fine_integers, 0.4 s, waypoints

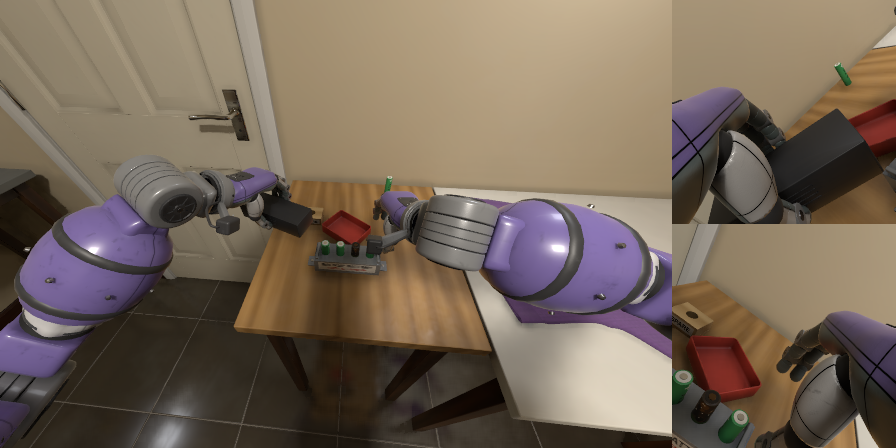R 505 -112 117, 28 5 -96, 96 1 28, 61, tips 15 9 124, 24 84 125, 6 85 125, -10 41 66. L 553 111 138, 29 -16 -94, -83 46 -33, 51, tips 15 -12 124, 21 -78 125, 4 -78 125, -12 -80 121. Camera 187 -3 450, 72 -2 -70, -3 -100 0
50490,-11153,11713,20722,21085,3451,6083,1508,873,12438,2358,8442,12536,594,8470,12538,-1000,4055,6581,55257,11105,13798,-14930,25299,-4246,5078,1501,-1216,12442,2087,-7765,12541,435,-7823,12511,-1208,-7958,12147

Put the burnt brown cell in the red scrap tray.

50351,-9085,12381,19731,21518,3316,6109,1520,845,12439,2354,8528,12536,599,8425,12535,-998,4056,6572,55217,11108,13776,-14929,25305,-4250,3633,1631,-4419,11738,2016,-5959,12159,418,-6835,12234,-1236,-7593,12061
